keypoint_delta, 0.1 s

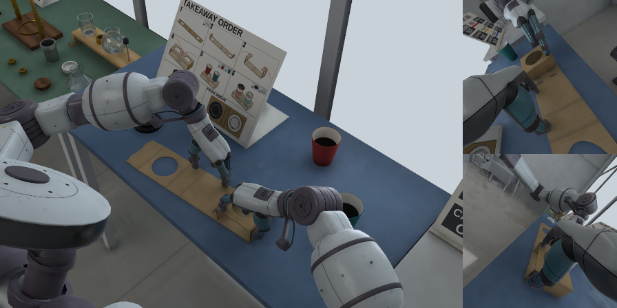R 19 1010 722, -23 96 18, -76 -29 59, 56, tips 22 6 153, 22 111 155, 9 54 91. L -62 1040 900, -6 100 5, -80 -7 60, 54, tips 22 -7 153, 21 -108 155, 8 -55 93. Base. Camera 1067, 0 73 68, 100 0 0

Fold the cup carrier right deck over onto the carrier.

R500498501499499500506503495t500501500i500497500m500500500 L502507498492497506498501501t500500500i501499501m500500500 B500500500
